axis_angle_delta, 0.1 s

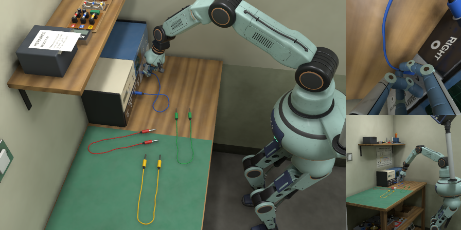R 557 -396 34, 34 -9 -94, 90 -25 35, 17, tips 0 29 103, 9 -6 140, -9 -6 139. Base. Camera 537 906 1211, -4 -66 -75, -100 9 -2

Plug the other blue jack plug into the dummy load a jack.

position: 1.5 -0.3 0.0; rotation: -0.58 -0.82 -0.03 0.3; gripper: 2.0; thumb: 0.0 0.0 0.0; index: -2.1 0.3 -1.1; middle: 2.0 0.2 -1.1
base: 0.0 0.0 0.0
